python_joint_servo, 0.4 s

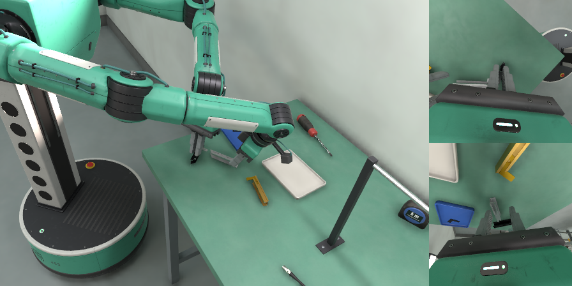R joints 89 10 -111 36 -56 98 37, 715 -138 54, -45 11 -89, -22 -97 -1, 38. L joints 86 2 -97 74 96 -71 -38, 588 -149 57, -7 -23 -97, -94 33 -1, 9. Torso joints 631. Camera 800 -890 793, -15 72 -67, 97 25 6
right.servo_j([1.549, 0.167, -1.946, 0.635, -0.976, 1.705, 0.644])
right.gripper.move(0.038)
left.servo_j([1.504, 0.033, -1.689, 1.296, 1.682, -1.234, -0.672])
left.gripper.move(0.009)
torso.move(0.631)

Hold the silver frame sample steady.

right.servo_j([1.541, 0.125, -1.942, 0.578, -0.976, 1.717, 0.635])
left.servo_j([1.506, 0.057, -1.688, 1.304, 1.693, -1.248, -0.707])
left.gripper.move(0.000)
